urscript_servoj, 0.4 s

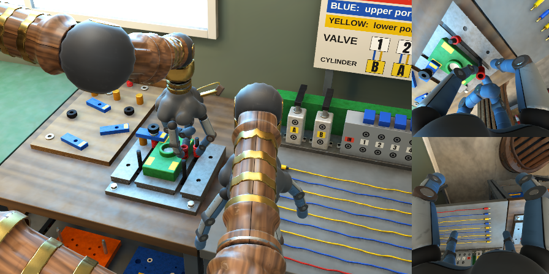R joints 46 67 -90 111 68 -98 -27, 621 -163 222, 0 0 -100, 0 100 0, 195, tips 0 -110 179, 109 0 179, 0 109 179, -109 0 179. L joints -52 89 117 112 -78 -65 78, 595 220 148, -1 1 -100, 77 -63 -1, 0, tips 0 45 179, 19 -1 184, 0 26 113, -19 0 184. Torso joints 515. Base. Camera 328 -757 952, 25 75 -61, 94 -34 -3
servoj([0.8075, 1.1655, -1.5730, 1.9331, 1.1860, -1.7092, -0.4714]) # right
rq_move(0) # right
set_thumb([0.000, -0.110, 0.179]) # right
set_index([0.109, 0.000, 0.179]) # right
set_middle([0.000, 0.109, 0.179]) # right
set_ring([-0.109, 0.000, 0.179]) # right
servoj([-0.9091, 1.5474, 2.0475, 1.9467, -1.3640, -1.1379, 1.3674]) # left
rq_move(255) # left
set_thumb([0.000, 0.045, 0.179]) # left
set_index([0.019, -0.001, 0.184]) # left
set_middle([0.000, 0.026, 0.113]) # left
set_ring([-0.019, 0.000, 0.184]) # left
set_torso([0.515])
set_base([0.000, 0.000, 0.0000])

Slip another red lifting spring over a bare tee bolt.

servoj([0.8087, 1.1659, -1.5724, 1.9348, 1.1867, -1.7097, -0.4714]) # right
servoj([-0.9023, 1.5512, 2.0649, 1.9430, -1.3551, -1.1205, 1.3599]) # left
set_index([0.012, -0.001, 0.181]) # left
set_middle([0.000, 0.026, 0.114]) # left
set_ring([-0.011, 0.000, 0.180]) # left
set_base([0.000, 0.000, 0.0001])
